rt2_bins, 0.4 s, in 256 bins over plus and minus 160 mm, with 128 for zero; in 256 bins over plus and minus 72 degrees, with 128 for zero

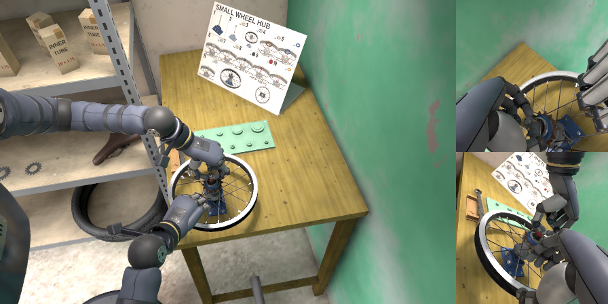R 404 164 115, 18 29 -94, 50 79 34, 40, tips 15 20 124, 21 75 125, 4 74 126, -12 75 122, -27 77 109. L 476 258 126, -1 -7 -100, -97 23 0, 3, tips 21 -33 106, 18 -59 107, 6 -43 66, -9 -40 59, -21 -40 53. Base. Camera 475 -288 897, 6 63 -77, 98 -17 -6

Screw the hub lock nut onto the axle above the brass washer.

0 128 128 128 128 128 128 148 128 128 128 128 128 128 128 128 128 128 128 128 128 128 128 128 128 128 128 128 118 255 128 127 128 128 129 128 128 128 127 128 128 127 128 127 126 128 128 128
